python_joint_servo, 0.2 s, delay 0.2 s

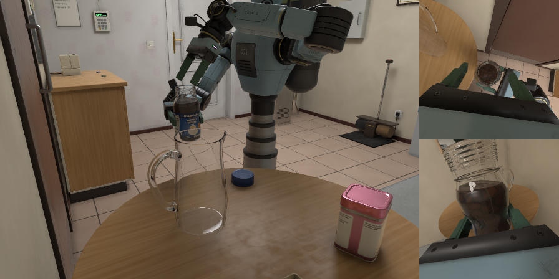R joints 40 -8 -47 73 -101 36 -52, 479 246 156, 19 97 -11, 98 -20 0, 73. L joints 107 58 -90 122 74 -83 -114, 474 244 284, 56 0 -83, 2 -100 1, 91. Torso joints 204. Camera 810 1027 402, -43 -83 -34, -89 46 -1
right.servo_j([0.701, -0.139, -0.821, 1.276, -1.764, 0.634, -0.900])
right.gripper.move(0.073)
left.servo_j([1.867, 1.018, -1.568, 2.134, 1.297, -1.444, -1.983])
left.gripper.move(0.091)
torso.move(0.204)

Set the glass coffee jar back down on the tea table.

right.servo_j([0.700, -0.138, -0.821, 1.279, -1.764, 0.634, -0.899])
right.gripper.move(0.062)
left.servo_j([1.804, 1.014, -1.602, 2.160, 1.204, -1.399, -1.967])
left.gripper.move(0.051)
